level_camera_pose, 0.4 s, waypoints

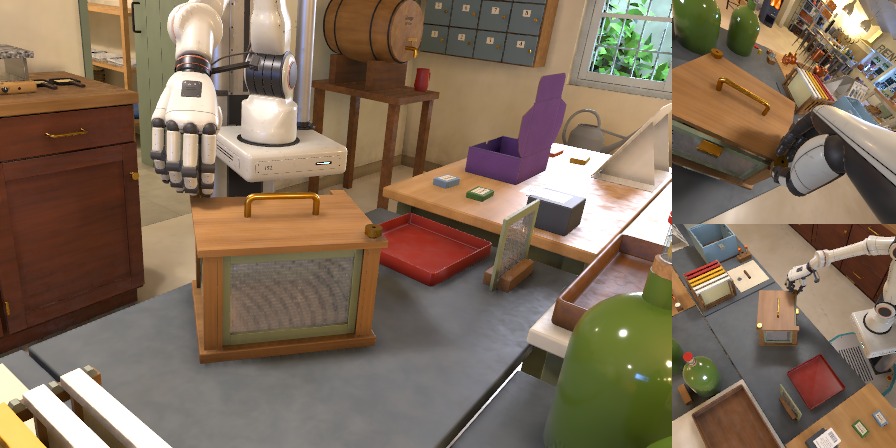R -217 334 966, 0 100 1, 13 1 -99, 18, tips 21 48 176, 30 88 177, 5 88 177, -18 84 173, -39 87 155. Base. Camera 1282, 3 38 92, 100 -8 0
R446584491500600501513501401018t500500500i500500500m500500500r500500500l500500500 B500500500

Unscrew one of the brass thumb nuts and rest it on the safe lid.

R446583491501600500555499417004t499514496i499492498m501494498
